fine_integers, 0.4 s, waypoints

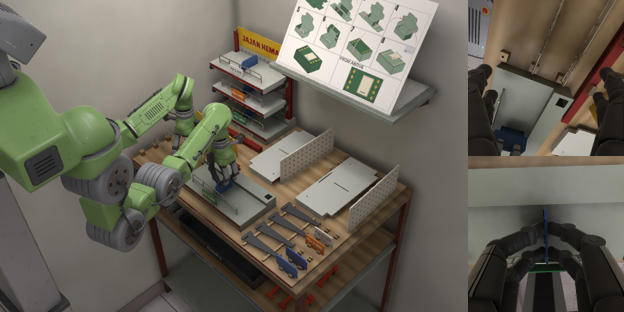R 551 -77 936, 0 -2 -100, -9 -100 2, 0, tips 18 -6 146, 18 7 146, -18 7 146, -18 -6 146. L 576 107 952, 0 0 -100, 95 30 0, 126, tips 18 74 147, 18 -74 146, -18 -74 146, -18 74 146. Base. Camera -279 -987 2062, 53 55 -64, 68 -73 -6
55064,-7723,93575,31194,-1340,22,0,1829,-566,14566,1842,684,14593,-1842,689,14633,-1842,-555,14630,57574,10703,95229,18576,25327,39,12610,1844,7383,14658,1842,-7431,14622,-1842,-7424,14628,-1842,7418,14642,0,0,0

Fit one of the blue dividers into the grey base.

55098,-7431,93393,31196,-1344,15,0,1829,1740,13161,1842,-2760,12163,-1842,-2840,12115,-1842,2935,12138,57570,10698,95228,18579,25331,50,12610,1844,7393,14583,1842,-7421,14629,-1842,-7414,14635,-1842,7408,14650,-1,0,0
